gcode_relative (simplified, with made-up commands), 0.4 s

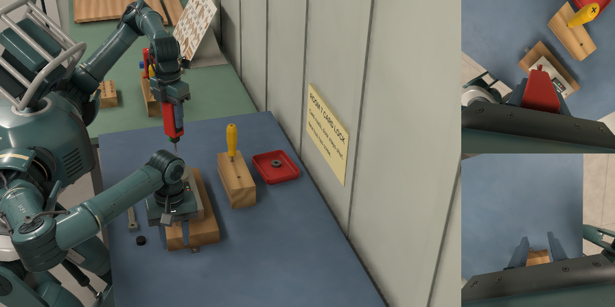R 415 -275 993, 1 0 -100, -96 -29 -1, 38. L 369 103 1094, 1 0 -100, 76 -65 1, 42. Base. Camera 622 -1318 1932, -6 83 -55, 100 5 -2

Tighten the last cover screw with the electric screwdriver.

T2 G91 G1 X11.0 Y-36.1 Z30.6 A-0.1 B0.0 C-0.5 S31.8
